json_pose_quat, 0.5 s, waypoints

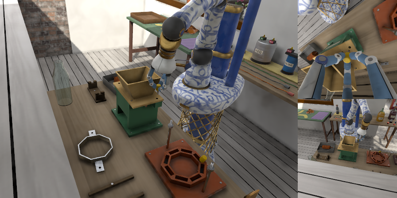R 466 24 225, -8 -19 -98, 98 15 -11, 13, tips 0 -15 145, 12 7 146, -12 7 146. Camera 1100 464 663, -66 -51 -55, -64 77 6
{"arm": {"position": [0.466, 0.024, 0.225], "rotation": [0.032, 0.646, 0.756, -0.100], "gripper": 0.013, "thumb": [0.000, -0.015, 0.145], "index": [0.012, 0.007, 0.146], "middle": [-0.012, 0.007, 0.146]}}

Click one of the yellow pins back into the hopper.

{"arm": {"position": [0.464, 0.021, 0.216], "rotation": [0.025, 0.647, 0.757, -0.092], "gripper": 0.000, "thumb": [0.000, 0.003, 0.136], "index": [-0.013, -0.005, 0.129], "middle": [0.011, -0.007, 0.130]}}
